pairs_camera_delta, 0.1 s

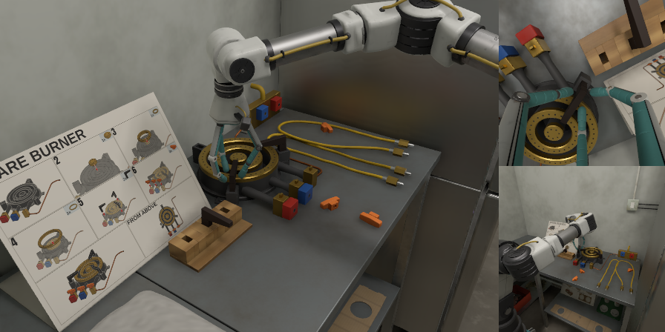R -44 16 1066, -1 83 56, -100 -5 6, 33, tips 0 -24 200, 19 12 199, -19 12 199. Base. Camera 1489, 0 -85 -53

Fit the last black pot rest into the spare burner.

position x=-1 y=-20 z=-28 rotation rx=+2.4 ry=-6.8 rz=-1.4 grip=-1 thumb thumb_x=+0 thumb_y=+1 thumb_z=+0 index index_x=+0 index_y=+0 index_z=+1 middle middle_x=+0 middle_y=+0 middle_z=+0 | base forward=+0 left=+0 turn_left=+0.0
